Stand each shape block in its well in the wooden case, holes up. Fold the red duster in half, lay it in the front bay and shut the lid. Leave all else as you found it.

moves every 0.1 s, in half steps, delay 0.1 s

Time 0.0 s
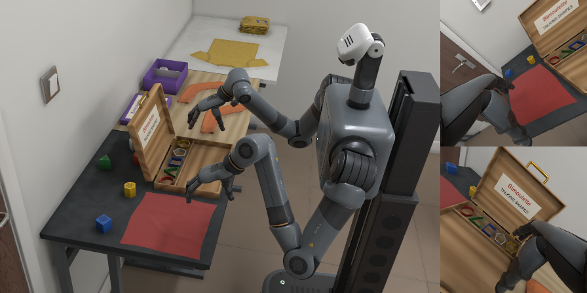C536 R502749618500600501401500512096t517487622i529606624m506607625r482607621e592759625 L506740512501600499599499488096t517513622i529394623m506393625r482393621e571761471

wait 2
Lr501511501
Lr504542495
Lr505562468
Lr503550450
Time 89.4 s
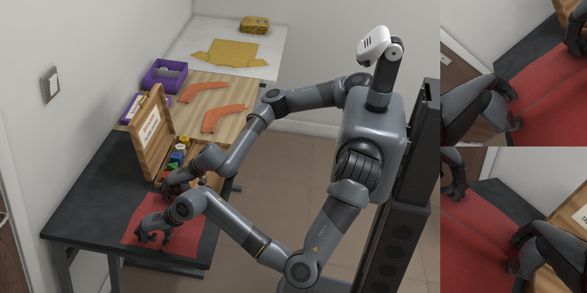C536 R478778548497600497403498523035t517524622i526575624m506575623r487541563e562719612 L465779502498600503597502477038t516479623i526425624m506424624r487460563e567754456

Rt500488501i500503500 L494508501t501511501
R498508502502500502500i500499500m500499500r500500501 Li500497501m500498501
Rt499491501 Lt501510501
R500508500t499497501i500497500m500497500 L502510498t500505501i500502500m500502500
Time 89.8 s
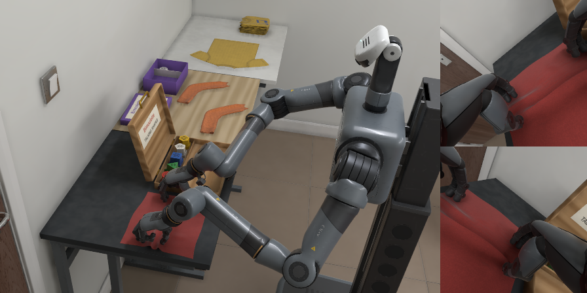C536 R476778549496600498403497523044t518518623i526578625m506578624r487541567e562719612 L464779502498600503597503477041t517480623i526422625m506422625r487460566e567754457

Rt499503501i500498500m500498500 Lt500498501
Rt500510499i500496499m500496499r500500497 L500510500500500500500t501493500i500504499m500504499r500500498
R498510502t500516497i499493499m500494498 Lt501487498i499507499m500507498r500500497
Rm500494499r500500497 L496510500t502483497i499508499m500508498r500500497
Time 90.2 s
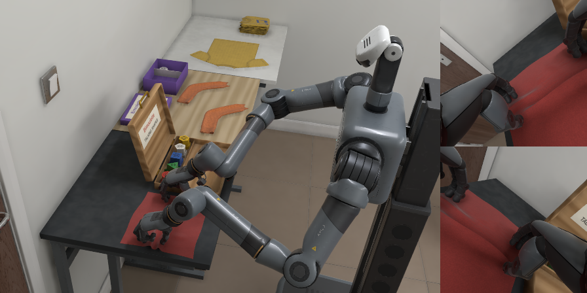C536 R477778548496600498403497523034t517523623i526573624m506573623r487541565e562719612 L465779502498600503597503477034t517477623i526427624m506427624r487460565e567754457

Rt501515497i500494499m500494499r500500497 Lt502483496i499507499m500507499r500500497
Rt501508499i500496500m500496500r500500497 L494508501500500502500t501487497i500506499m500505499r500500497
R494506503t501507499i500496500m500497500r500500497 Lt500496499i500503500m500503500r500500497
Rt500492502i500502501m500502502r500500505 L498504500t499502502m500501501r500500497
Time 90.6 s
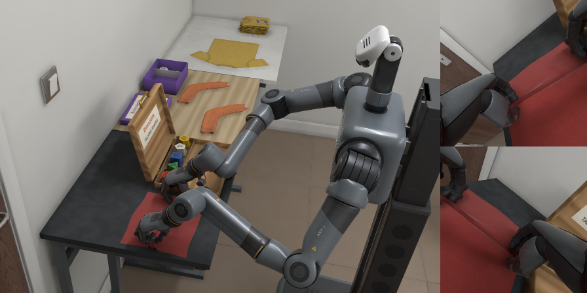C536 R477779548497600498403497523020t517531622i525567624m506568623r487541561e562719612 L464779502497600503597504477011t518461620i525434623m506434622r487460561e567754457

R496506504500500502500t500491502m500502502 L498504500t499505502
Rt499493502i500501501m500500501r500500505 L498504500500500500500t499505502i500499501m500499501r500499498
Rt499500501r500500501 L498506500t499506502r500500501
R500508500502500500500t500507499i500495499m500496499r500500497 L498506500t499510503m500499502r500501508
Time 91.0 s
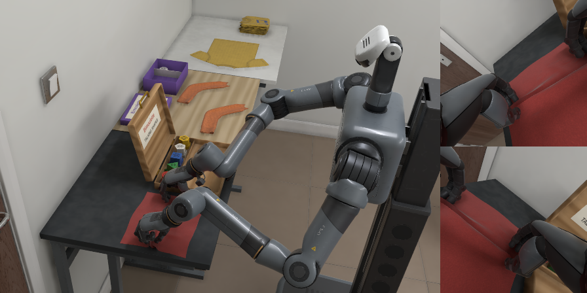C536 R476778549495600498403496523024t518528623i526569625m506568624r487540567e562719612 L463779502496600504597504477012t518463621i525435624m506435623r487459558e567754457

Rt501515496i499491498m500493498 L498506500500500500500t499511503r500501506
R496508504502500502500t501512497i499493498r500500497 Lt499508503i500501501m500501501r500500505
Rt501511497i500495499m500495499r500500497 L498508500500500500500t500502501i500501500m500501500
Rt500505499r500500497 Lt500495499i500505499m500504498r500499499
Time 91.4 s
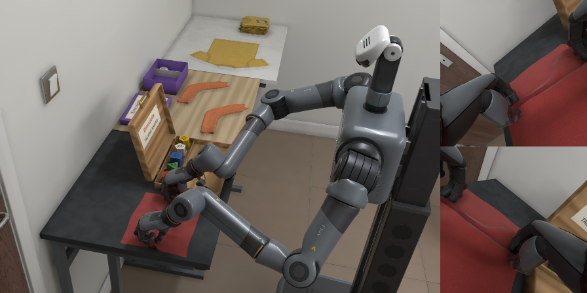C536 R476779549495600499403495523006t518539621i525561623m506562623r487541563e562719612 L463779502496600504597505477015t517466623i525434625m506435625r487460566e567754457

Rt500507498i500496500m500496499r500500497 L500510498500500500500t501487496i499508498m500508497r500500497
R496504500500502502500t500506498i500496499m500496499r500500497 L498508500500500502500t501486496i499507498r500500497
Rt500506498i500495499m500496499 Lt501488496i500505498m500505498r500500497
R498504500500500502500m500497499r500501498 L496504500500500502500t501493498i500504499m500503499r500500497
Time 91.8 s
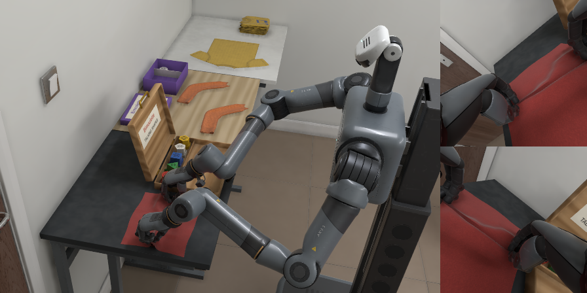C536 R475779549493600499403494524000t518546619i524557622m506557622r487541559e562720612 L463779502495600504597506477000t518456620i525441623m506442622r487460562e567754457

R500502500t501504499i500496499r500501498 Li500504499m500503499r500500497
Rt501505499m500498500 L498504500500500502500t501493498i500505499r500500497
R498502500502500502500r500501499 Lm500503500
Rt501505499i500495499m500498500 L498504500502500502500t501492497i500506499r500499498
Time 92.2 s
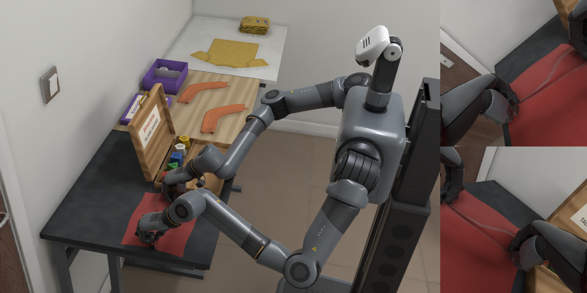C536 R475779549492600499403492524000t518546619i524557623m506555622r487542557e562720612 L463779502493600504597508477000t518456621i525441623m506444622r487460559e568755457

R498502500502500502500t501505498m500498499 Lm500503499
R498504502500500504500t501506498i500495499m500497499r500501500 L498504500502500504500t501491497i499506498m500504499r500499499
R498504502500500504500i500494499 Li499506498r500499499
R498504500502500504500 L498506500500500504500t501490496r500499499
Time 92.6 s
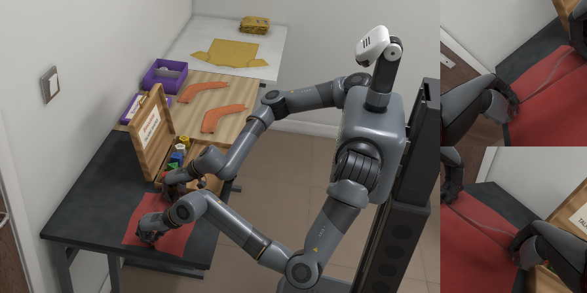C536 R475779549489599499403490523000t517546620i524556623m506554621r486543557e562720612 L462779503491599505597510477000t518456621i525442624m506444622r487458557e569755457

R496504500t501507497m500497499 Lt501490496i499507498m500504498r500499499
Ri500494498
R496504500t501508497 L496506502
L498506502t501489496
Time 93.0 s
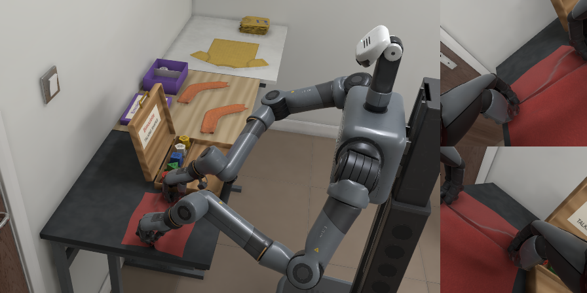C536 R475779549488599500403488523000t517546620i524555624m506553621r486543557e563720612 L462779503489599505596512476000t518457621i524442624m506445622r486457556e569755457

R496504498 L498506502
R496500498 L498502502
R498484500 L498486502i499508498m500505499
R498464500t502508497 L498466502i499508497m500505498
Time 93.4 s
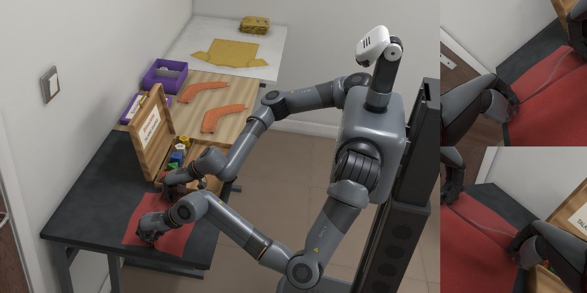C536 R474778549488599500403488523000t517546620i524555624m506553622r486543557e562720612 L462778503490599505597511476000t518456621i524442624m506445623r486457556e569755457

R500452500m500497499 L500452500t501489496
R502450500e493474509 L502450500m500505498
R500454500t500495503i500497501m500500503r500497510 L502454500
R500460500 L500460500
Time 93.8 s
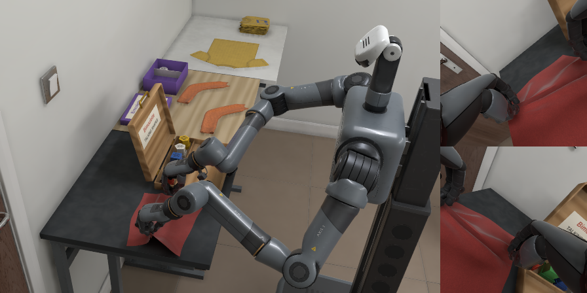C536 R474768549488599500403488523000t517546621i524556624m506553622r486543557e561716614 L462769503489599505596512476000t518456621i524442624m506445623r486457556e566754456

R500478500t500497503i500496500m500498502 L498476500i499509497
R500492500t500504499i500495498m500498499r500500501
Rt500504499i500496499m500498499r500500498
Rr500500497
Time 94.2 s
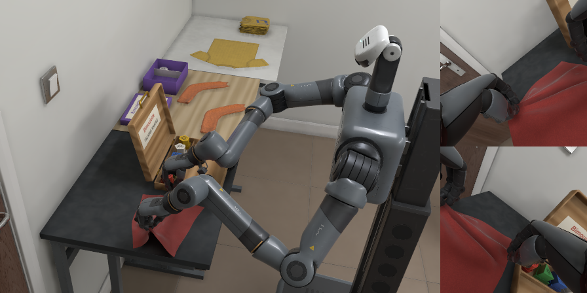C536 R474764549488599500403488523000t517542623i524553625m506552624r487540565e561714615 L462765503489599505597511476000t518456621i524442624m506445623r486457556e564752456

Ri500496499m500498499r500500497 Lt501488495
Rr500501498 L500500500
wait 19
Ri500497499
hold
hold
hold
hold
hold
hold
hold
hold
hold
hold
Rt500503499
hold
hold
hold
hold
Rr500500499
hold
hold
hold
hold
hold
R494516501 L494516501
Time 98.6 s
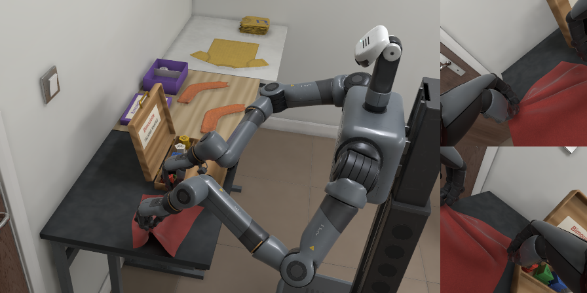C536 R474764549488599500403488523000t516542623i524553625m506551624r487541561e561714614 L462765503490599505597511476000t518456621i524442624m506445623r486457556e564752456

R486534503m500499500 L486534505t501489496
R484538505t500498500i500502500m500503501r500500501 L484538505t500496498i500504498m500501499r500501502
R486532505t500489500i501510500m500511500r500499504 L486530503t500509501i500496500m500493501r500501505
R494518501t500484500i501510499m500516501r500499505 L494516503t499518502i501491500m500488501r500503507
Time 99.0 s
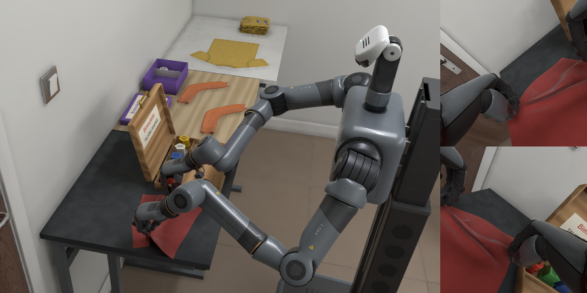C536 R471771550488599500403489523000t516541623i524554625m506553625r487541562e561717612 L459772504490599505597511477000t518456621i525442624m506445623r487458558e564753458

Ri501513500m500513500 Lt499519502i501490500m500488501r500502507
Ri501508500 Lt499511501i501493500r500501505
R500498500 Lr500500503
Rt501499500 Lt500501500
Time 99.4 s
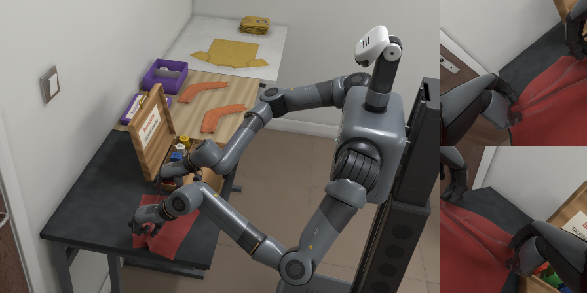C536 R471772550488599500403488523025t516526623i525568625m506568625r487540566e561717612 L459773504489599505597511476026t516474623i525432624m506432624r487460566e564753458

L500498500
R500490500 L500490500
R500480500 L500480500
R500468500 L500468500
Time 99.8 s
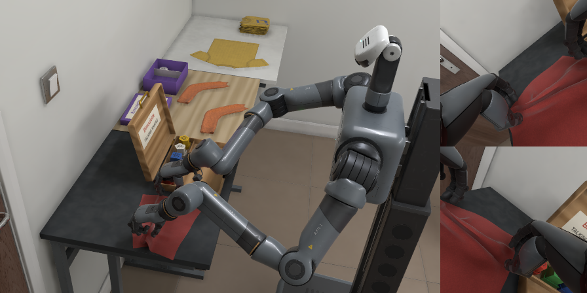C536 R471771550488599500403488523026t517526623i525568625m506568625r487540566e561717612 L459772504490599505597511477026t516474623i525432624m506432624r487460566e564753458

R502462500 L500462500
R502474502 L500474500
R500492500
hold
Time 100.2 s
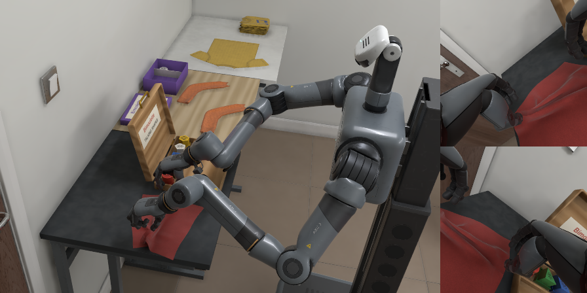C536 R471765550488599500403488523026t517526623i525568625m506568625r487540566e561715613 L459766504489599505597511476026t516474623i525432624m506432624r487460566e562752458

L500500498
R504500498t500502500i500497500m500497500e500494504 L504500498t500498500i500501500m500502500
R524504496500500498500t500505500i499495500m500495500e503498510 L521504494500500498500t500495500i500503500m500504500
R547510492499500494500i499494500m500495500e509508517 L541510490499500494500m500504500
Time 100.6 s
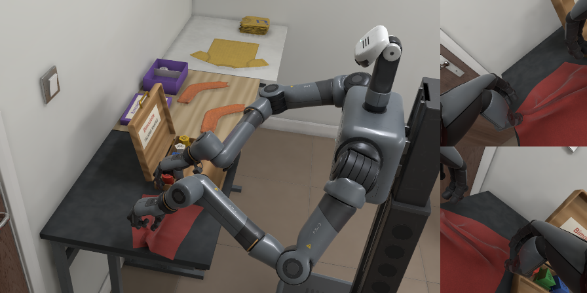C536 R472765549488599500403488523023t517527623i525567625m506567625r487540566e561714614 L459766504490599505597511476025t517473623i525432624m506433624r487460566e563752457

R566514486499500492500t500504500m500495500e512514521 L556514485499500492500t500496500i500503500m500504500
R574516484499500492500t500501500m500499500e512514521 L562518481499500492500t500497500i500503500m500504500
R566520486499500492500t500506499i500496499m500497499r500500499 L554522485499500492500i500503500
R549522490499502494500t499500500i500499500m500499500r500500501 L537526489499500494500i500503500
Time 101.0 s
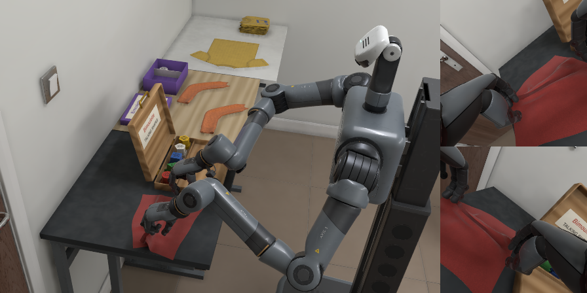C536 R484768547493600499403493523014t517531623i525562625m506562625r487540566e563717617 L470769501494600504597507476016t517469623i525435624m506437624r487460566e570754453

R529530495t500506499i500496499m500496499r500500499 L518532496t501497499i500501500m500501500
R510538497500500498500t500499500i500501500m500500501r500500501 L504536498t500499500
R502540498m500501500 L500536500t500497500i500501500m500501500
R500534500 L500532500t501492498i500504499m500504498r500499498
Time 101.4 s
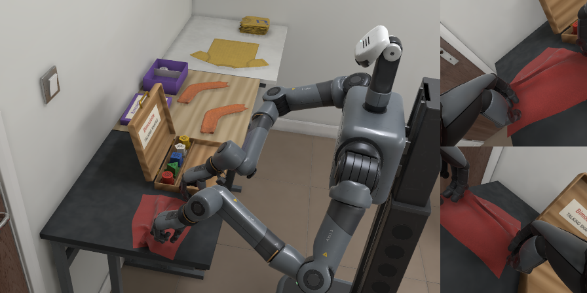C536 R491774545496600498403496524008t517535623i525559624m506559624r487540566e565721618 L475775499497600504597504476012t517466623i525438624m506439624r487460566e576756452

R500520502t500499501m500501500 L500520500t500501500i500501500m500499500r500499500
R502506500 L504508500t500503501m500498501r500500501
R508506499 L512506497t500505501i500499501
R518506498 L525506494t500506502
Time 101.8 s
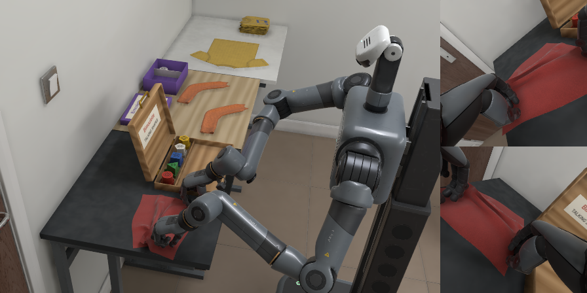C536 R492778545495600498403496524010t517534623i525561624m506561624r487540567e565722617 L475779499497600504597504476007t517463622i525439624m506440624r487459566e577756452

R524506496t500496501e503500508 L535506491t500507502
R529506495t499493501 L539508489t499508502
R529506495t499491502 L537508489m500502500
R529504495t498490502 L535508489t499509502
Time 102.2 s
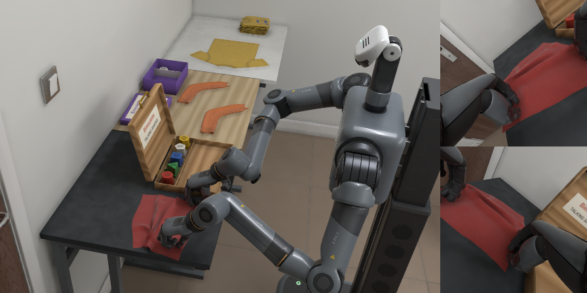C536 R496778544495600498403496524007t518538622i525561624m506561625r487540567e567723619 L482779497496600504597505476009t518463623i525439625m506438625r487460567e585757450

R527506494t498490502 L535508489t499510502m500502499
R527506494t498489502 L537508487t499511502
R529506495 L537508487t498511502
R526506496t499489503 L533508489t498512502m500499500
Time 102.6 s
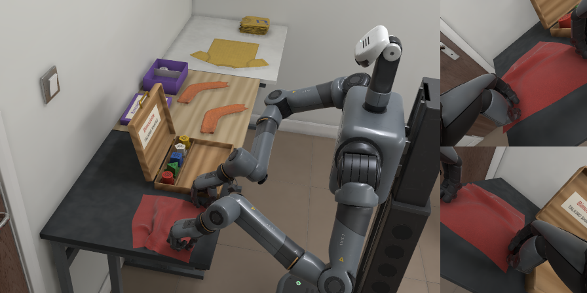C536 R502778543495600498403496524009t517536622i525561624m506561625r487540567e568724620 L489779495496600504597505476009t518464623i525439625m506440624r487460567e592757447

R516506497t499489503 L521508494
R506502501t498489502 L508504497t497512502
R504486500t498489502 L504488498
R504468500e493482505 L502468498t497510502
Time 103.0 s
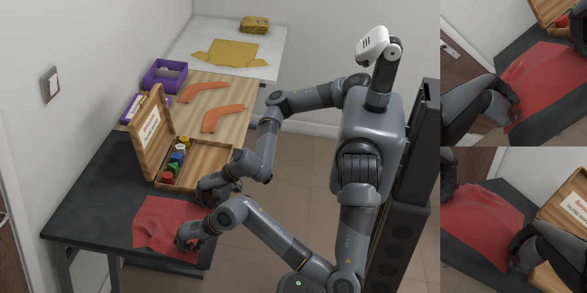C536 R504778543496600498403496524014t517531624i525561624m506561625r487540567e568724621 L493778494497600504597504476014t517469624i525439625m506439624r487460567e594757447

R500456498t499500500 L500456500t500501500
R500460500t501506499 L500458500t501493499
R500476502t501507498 L500476500t502492499
Rt501505499 L500492500t501494499
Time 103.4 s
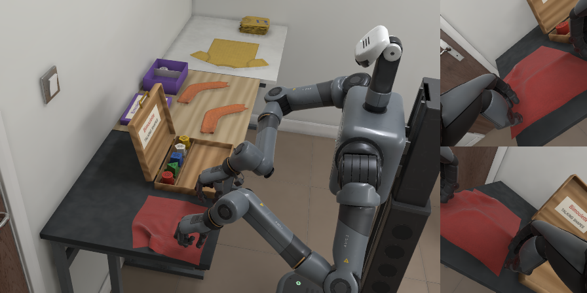C536 R505770543496600498403496524016t516528625i525561624m506561625r487540567e567721622 L493770494497600504597504476017t516472624i525439625m506439624r487460567e591756446

hold
hold
R474500504t500501500 L475500508
R443500507 L450500518
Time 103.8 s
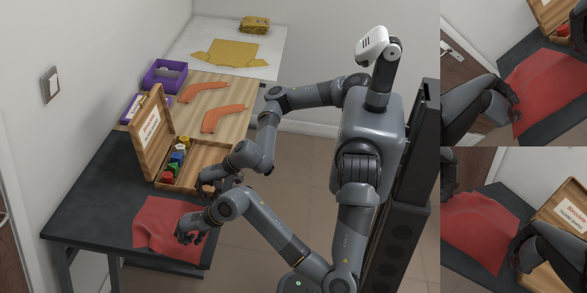C536 R504769543496600498403496524013t517532624i525561624m506561625r487540567e566721621 L492770494497600504597504476013t517468624i525439625m506439624r487460567e589756446

R417500511e482482478 L427500528
R403502511e479478470 L415502533
R396498513e479482462 L409500534
R396498513e478482454 L408498536
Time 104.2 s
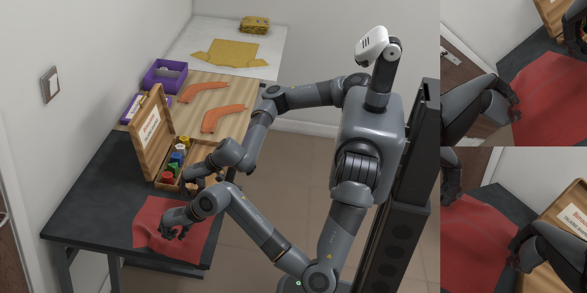C536 R485770545496600499403497524012t517532624i525561624m506561625r487540567e562717614 L476770500498600503597503476013t517468624i525439625m506439624r487460567e571754453

R396498513e479482446 L409498534
R398498513e481482438 L411500532
R411500512e484484434 L425504529
R427506510e492488435 L444508523
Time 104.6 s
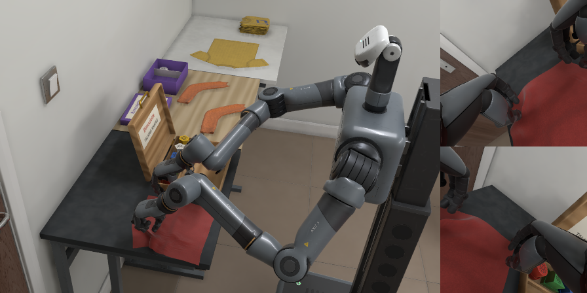C536 R465769548497600499403497524012t517532624i525561624m506561625r487540567e558714604 L458770507498600503597503476013t517468624i525439625m506439624r487460567e559751460

R457520506 L469522513
R482532502 L488534505
R496540500 L498540502
R500538500 L502536500
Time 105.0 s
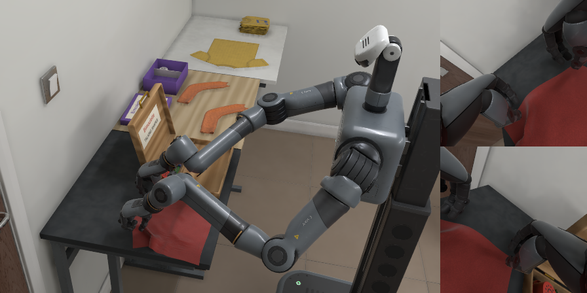C536 R455774550497600499403497524012t517532624i525561624m506561625r487540567e557713593 L450775510497600504597503476013t517468624i525439625m506439624r487460567e553749465

R500524500 L502522500
R498508502 L498508500
R490506503 L484508505
R478506504e499490468 L467508507
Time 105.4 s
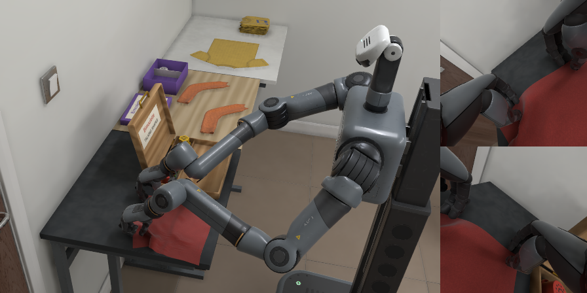C536 R455778549496600499403496524012t517533624i525561624m506561625r487540567e558715590 L450779510497600504597504476012t517467623i525439625m506439624r487460567e554750465

R471508505e500486452 L459508508
R471510507t501504499e505490440 L459510508t501496499
R481514506500500498500e507492438 L459510508t501494499
R483510507500500500500t502510498e511492447 L461510509t501493499
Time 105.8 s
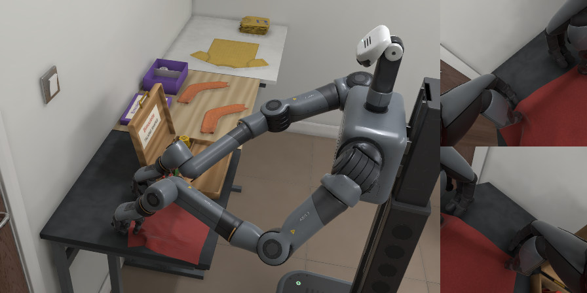C536 R450778550497600498403497524020t516525625i525561624m506561625r487540567e558712578 L442778512497600504597504476016t516472624i525439625m506439624r487460567e547745470

R485506507t502512497e507498468 L473508508t501493499
Rt502514497
Rt501506499 L496508502500500500500t501493499
hold
